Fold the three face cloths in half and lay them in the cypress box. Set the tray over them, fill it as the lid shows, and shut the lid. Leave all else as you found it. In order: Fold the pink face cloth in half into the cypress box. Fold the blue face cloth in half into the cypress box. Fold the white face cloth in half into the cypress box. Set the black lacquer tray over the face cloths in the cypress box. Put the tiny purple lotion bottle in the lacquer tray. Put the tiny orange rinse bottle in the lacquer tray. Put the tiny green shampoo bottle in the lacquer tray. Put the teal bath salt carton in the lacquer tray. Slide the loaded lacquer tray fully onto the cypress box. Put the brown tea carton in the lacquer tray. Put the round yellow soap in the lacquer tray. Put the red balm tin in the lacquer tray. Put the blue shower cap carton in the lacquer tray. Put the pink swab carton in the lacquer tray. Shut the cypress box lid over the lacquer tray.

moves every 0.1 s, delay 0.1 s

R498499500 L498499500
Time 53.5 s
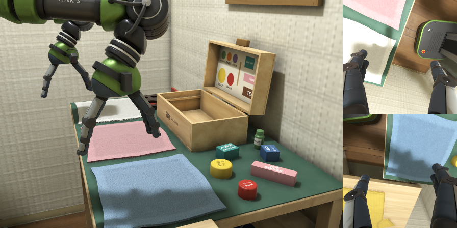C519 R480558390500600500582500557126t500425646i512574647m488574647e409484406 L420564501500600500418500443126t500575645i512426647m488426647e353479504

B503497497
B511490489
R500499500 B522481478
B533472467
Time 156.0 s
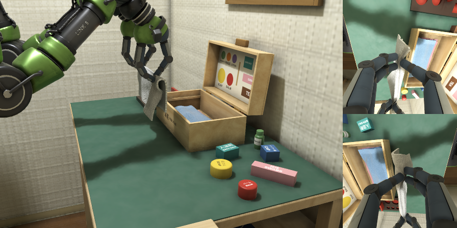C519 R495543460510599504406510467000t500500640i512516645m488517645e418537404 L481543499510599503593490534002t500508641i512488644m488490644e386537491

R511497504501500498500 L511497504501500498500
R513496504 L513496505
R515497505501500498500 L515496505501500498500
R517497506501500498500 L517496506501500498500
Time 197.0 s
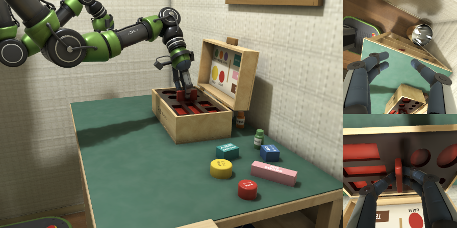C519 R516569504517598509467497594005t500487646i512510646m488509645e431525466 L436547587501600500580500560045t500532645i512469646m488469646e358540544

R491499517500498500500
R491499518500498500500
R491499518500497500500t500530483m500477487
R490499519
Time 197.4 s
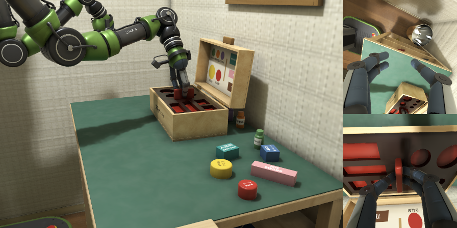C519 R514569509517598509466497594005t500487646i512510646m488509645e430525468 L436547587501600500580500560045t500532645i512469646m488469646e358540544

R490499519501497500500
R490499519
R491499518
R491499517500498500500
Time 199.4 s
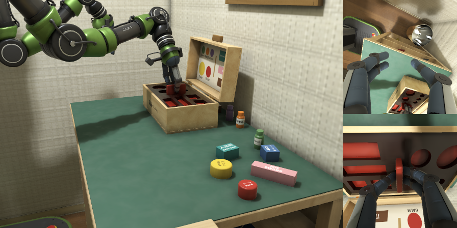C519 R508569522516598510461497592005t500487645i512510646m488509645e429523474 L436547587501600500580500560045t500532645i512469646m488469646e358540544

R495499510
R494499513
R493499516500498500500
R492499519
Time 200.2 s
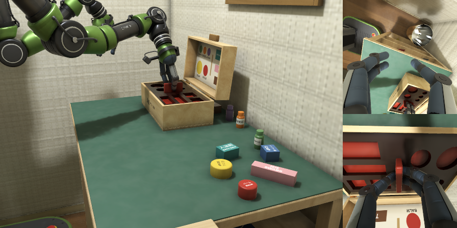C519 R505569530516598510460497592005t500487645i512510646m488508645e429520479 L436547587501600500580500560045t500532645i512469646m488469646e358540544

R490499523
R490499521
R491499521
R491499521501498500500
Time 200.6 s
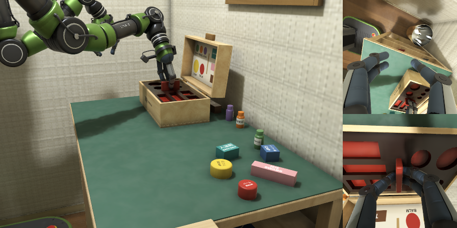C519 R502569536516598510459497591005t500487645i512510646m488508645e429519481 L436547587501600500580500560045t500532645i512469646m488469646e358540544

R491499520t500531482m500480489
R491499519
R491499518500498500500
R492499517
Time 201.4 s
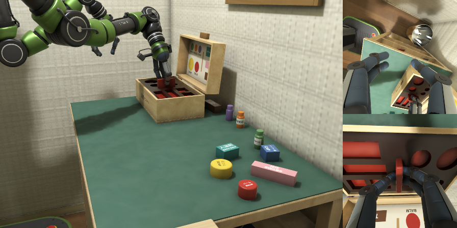C519 R499569545516598510457497590005t500487645i512510646m488508645e429515487 L436547587501600500580500560045t500532645i512469646m488469646e358540544

hold
hold
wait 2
R498499502500500501500t500517493i500486494m500490496
R498499502500501501500t500501500i500499500m500499500
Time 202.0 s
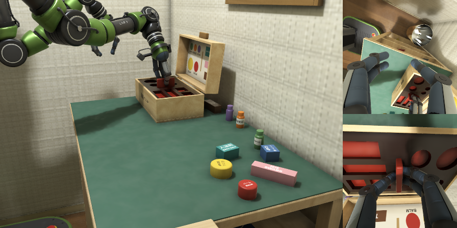C519 R498569546516598511457497590005t500487645i512510646m488508645e429514488 L436547587501600500580500560045t500532645i512469646m488469646e358540544

R498499502500502500500t500499500i500501500m500501500
R498499501501503500500t500498500i500503500m500503500
R499500500501504500500t500498499i500504500m500504500
R499499500501504500500t500495499i500509500m500510500
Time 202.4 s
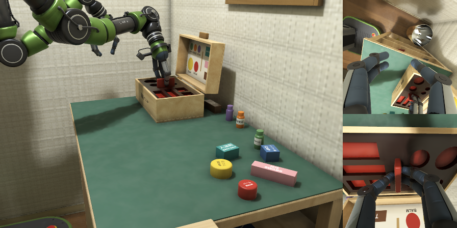C519 R498568547516598510459497591011t500482646i512511646m488509645e429514489 L436547587501600500580500560045t500532645i512469646m488469646e358540544

R499499499500505500500t500490499i500513501m500514501
R499499499500504500500t500489499i500511500m500512501
Rt500495500i500507500m500508501
R500499498500502500500
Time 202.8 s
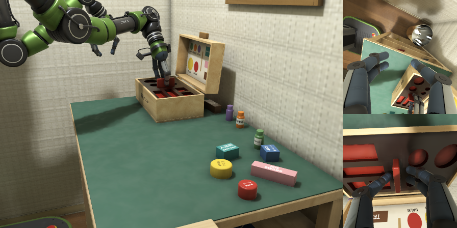C519 R498568547516598510464497593034t500472645i512524647m488523646e429513490 L436547587501600500580500560045t500532645i512469646m488469646e358540544

Rt500502500m500502500
hold
Rm500501500
hold
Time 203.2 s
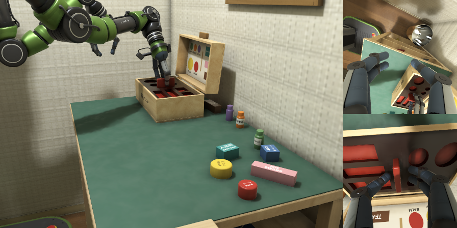C519 R498568547516598509465497594035t500473645i512526646m488525646e430512490 L436547587501600500580500560045t500532645i512469646m488469646e358540544

hold
hold
hold
R499499498
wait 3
R499495498
R499490498
R499484498
R499480498
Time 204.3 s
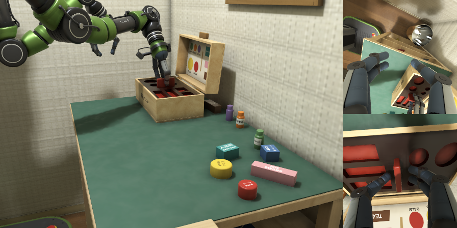C519 R498567547516598509465497594035t500473645i512526646m488525646e429513489 L436547587501600500580500560045t500532645i512469646m488469646e358540544

R498478498
R498478498
R498481497500498500500
R498485496500496500500
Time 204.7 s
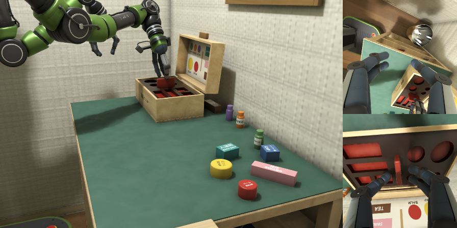C519 R498561546516598509465497594035t500473645i512526646m488525646e429513489 L436547587501600500580500560045t500532645i512469646m488469646e358540544

R499489493499493499500
R501491489498490499500
R502492484498487499500
R504494479498485499500
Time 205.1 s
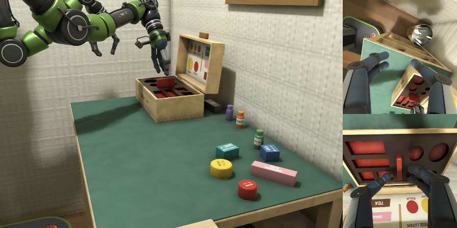C519 R497557545516598510459498591035t500473645i512526646m488525646e429514488 L436547587501600500580500560045t500532645i512469646m488469646e358540544

R506494473498484499500
R507495468498484499500
R509495463498483498500
R510496460498483498500
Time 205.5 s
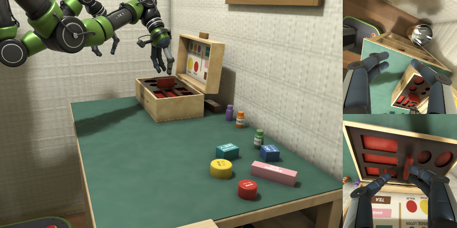C519 R499556537515598510443500582035t500473645i512526646m488525646e426521480 L436547587501600500580500560045t500532645i512469646m488469646e358540544

R511497459497482498500
R512498459497482499500
R512499461497482498500
R513499463498482498500
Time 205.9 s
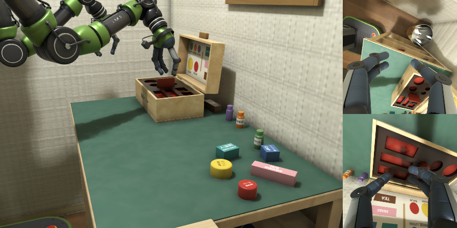C519 R502555526515598510430503572035t500473645i512526646m488525646e424525474 L436547587501600500580500560045t500532645i512469646m488469646e358540544

R516500463498481497500
R519502463499481498500
R523503464499481497500
R526504465499481497500
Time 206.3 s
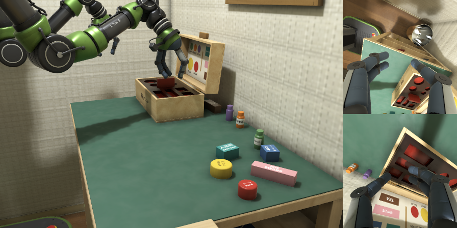C519 R507555515514598511418506556035t500473645i512526646m488525646e422529466 L436547587501600500580500560045t500532645i512469646m488469646e358540544

R528506467499481497500
R529507470499481497500
R529507474499481497500
R528508479499482497500
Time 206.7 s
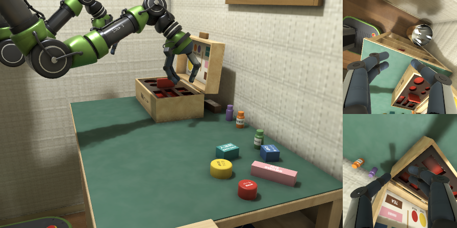C519 R517557504514598513407509536035t500473645i512526646m488525646e423531458 L436547587501600500580500560045t500532645i512469646m488469646e358540544

R526508486500483497500
R525508493500485498500
R524509498500488498500
R524510502500491498500
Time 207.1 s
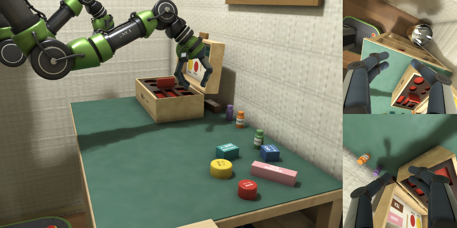C519 R524560500514598515403511520035t500473645i512526646m488525646e426531456 L436547587501600500580500560045t500532645i512469646m488469646e358540544

R524512504500493499500
R524513505500494499500
R525514506500494499500
R525515506500495499500
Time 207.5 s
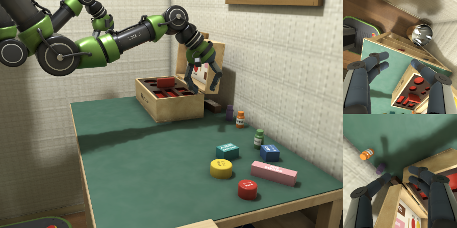C519 R532563501514598516401512511035t500473645i512526646m488525646e431528457 L436547587501600500580500560045t500532645i512469646m488469646e358540544

R526514507500495499500
R525514507501495499500
R524513508501495499500
R522513507501496499500
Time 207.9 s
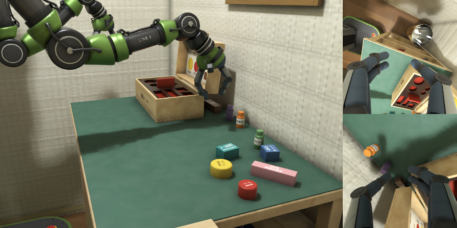C519 R540568503513598517401512506035t500473645i512526646m488525646e437524459 L436547587501600500580500560045t500532645i512469646m488469646e358540544

R520512507500497499500
R518511506500497499500
R516509505500497499500
R513508504
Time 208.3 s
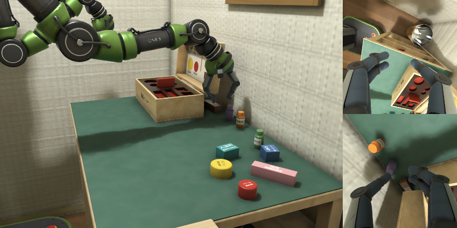C519 R547572505513598517401513502035t500473645i512526646m488525646e443519461 L436547587501600500580500560045t500532645i512469646m488469646e358540544

hold
R504502501
R501500500
hold
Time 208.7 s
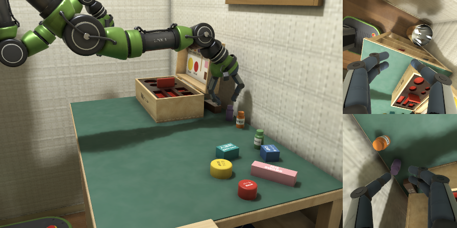C519 R551574507513598518401513500035t500473645i512526646m488525646e446516462 L436547587501600500580500560045t500532645i512469646m488469646e358540544

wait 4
R499499501
hold
hold
hold
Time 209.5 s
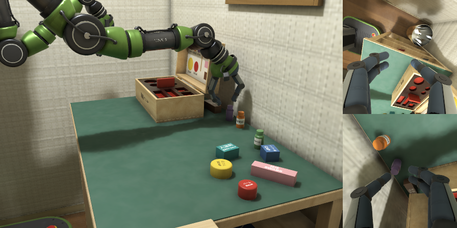C519 R551575507513598518401513500035t500473645i512526646m488525646e447516462 L436547587501600500580500560045t500532645i512469646m488469646e358540544

hold
R501499500
R502500500
R504501501
R506502502
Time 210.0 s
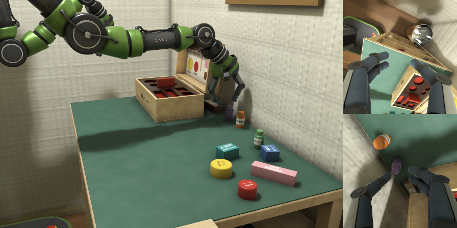C519 R551575507513597518401514500035t500473645i512526646m488525646e447516462 L436547587501600500580500560045t500532645i512469646m488469646e358540544

R507503503
R508504503
R507506503
R506508502
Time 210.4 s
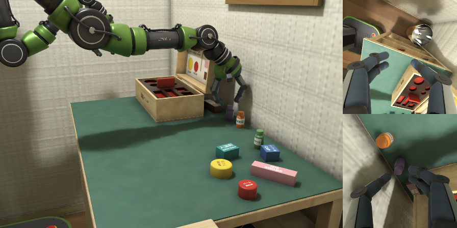C519 R554576508513598518401513500035t500473645i512526646m488525646e450513463 L436547587501600500580500560045t500532645i512469646m488469646e358540544

R504510502
R502511501
R501512500
R499513500
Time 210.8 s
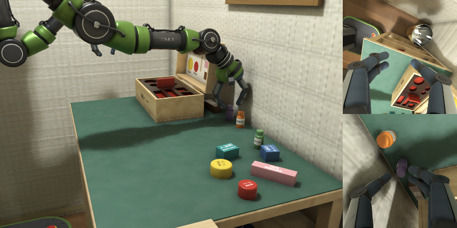C519 R555579509513598518401513500035t500473645i512526646m488525646e452510465 L436547587501600500580500560045t500532645i512469646m488469646e358540544

R499512500
R499511500
R499510499
R499509499
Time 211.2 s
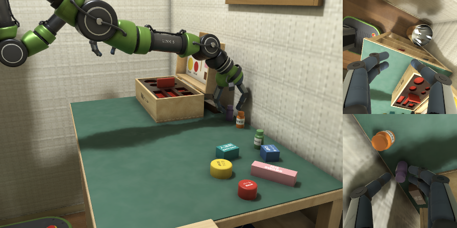C519 R556583509513598518401513500035t500473645i512526646m488525646e454508465 L436547587501600500580500560045t500532645i512469646m488469646e358540544

R499507499
R499504499
hold
hold
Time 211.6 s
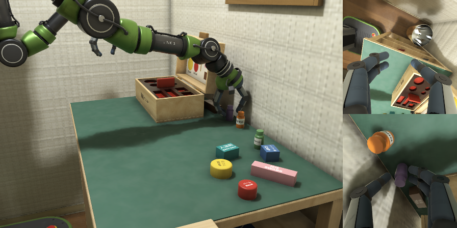C519 R556586509513598518401513500035t500473645i512526646m488525646e455506466 L436547587501600500580500560045t500532645i512469646m488469646e358540544

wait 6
Rt500505500i500495500m500495500
hold
Rm500495500
Rt500505500i500495500m500495500
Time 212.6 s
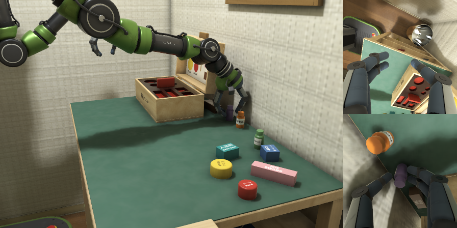C519 R556586509513598518401513500028t500477645i512522646m488522646e455506466 L436547587501600500580500560045t500532645i512469646m488469646e358540544

Ri500495500m500495500
Rt500504500i500495500m500495500
Rt500502500i500495500m500495500
Rt500501500i500499500m500499500
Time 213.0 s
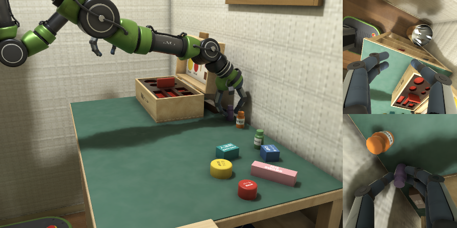C519 R556586509513598518401513500020t500480646i512518647m488517647e455506466 L436547587501600500580500560045t500532645i512469646m488469646e358540544

R498499499t500504499i500497499m500498499
Rt500507497i500495498m500496498
Rt500510496i500493497m500494497
Rt500509497m500494498
hold
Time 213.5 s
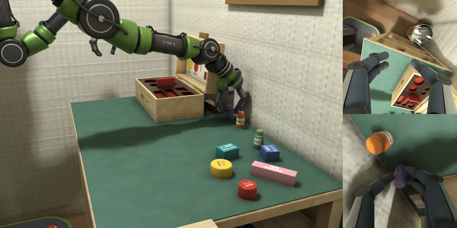C519 R555586509513598518401513500018t500482645i512517647m488516646e455506466 L436547587501600500580500560045t500532645i512469646m488469646e358540544

Ri500493498m500493498
hold
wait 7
R499496499
R499494498
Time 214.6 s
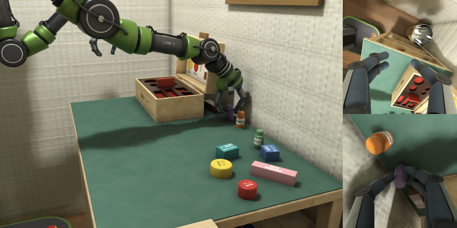C519 R555586509513598518401513500017t500482645i512517647m488516646e455506466 L436547587501600500580500560045t500532645i512469646m488469646e358540544

R499491498499500501500
R498489497499500502500
R498487497
R498485497500500503500
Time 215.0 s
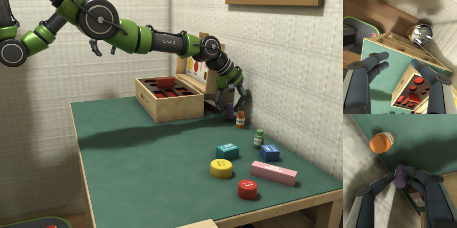C519 R555583508512598517401512500017t500482645i512517647m488516646e455507465 L436547587501600500580500560045t500532645i512469646m488469646e358540544

R497484497500500503500
R497483497500499503500
R495484497500499503500
R494483497
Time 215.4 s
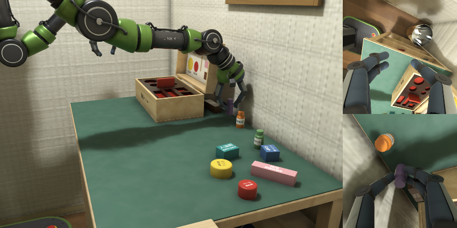C519 R555579508509598517400509499017t500482645i512517647m488516646e454508465 L436547587501600500580500560045t500532645i512469646m488469646e358540544

R492482496500498501500
R489481496
R486480495500498500500
R483480494500498500500
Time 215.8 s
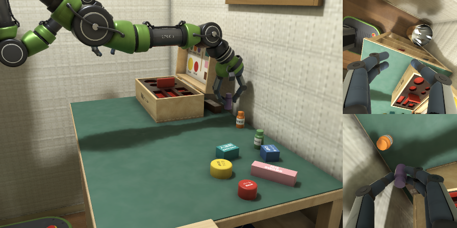C519 R553574507508598517400508498017t500482645i512517647m488516646e452511463 L436547587501600500580500560045t500532645i512469646m488469646e358540544

R481479493500498500500
R479479492500498500500
R477480491500498500500
R476480491500498500500
